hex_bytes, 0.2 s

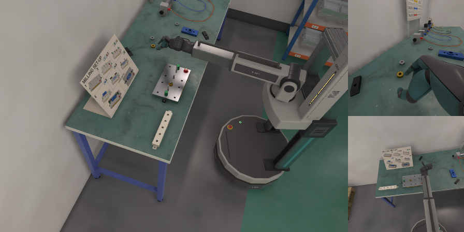R -12 1337 1472, -65 75 10, 15 0 99, 21, tips 15 20 122, 15 75 123, 7 36 87, -8 32 78, -18 32 70. Base. Camera 1415, 6 83 55, 100 -7 0

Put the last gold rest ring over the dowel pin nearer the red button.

7F09C28BE8028107F3C7A800800800800800800800800800800800800800800800800800800
